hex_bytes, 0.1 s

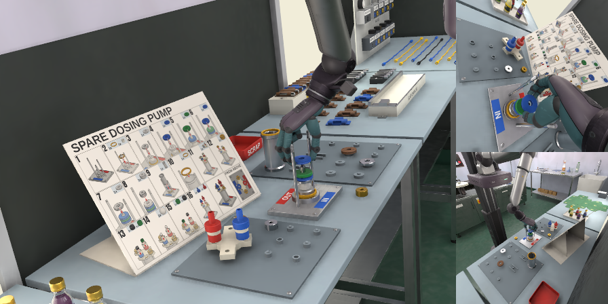R 111 454 1218, -1 100 4, -96 0 -26, 37, tips 15 20 124, 23 72 125, 7 72 125, -10 42 56, -22 42 50. Base. Camera 1369, -4 32 95, 99 13 0

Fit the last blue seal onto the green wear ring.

804800858800800800C51800800800800800800800800800800800800800800800800800800
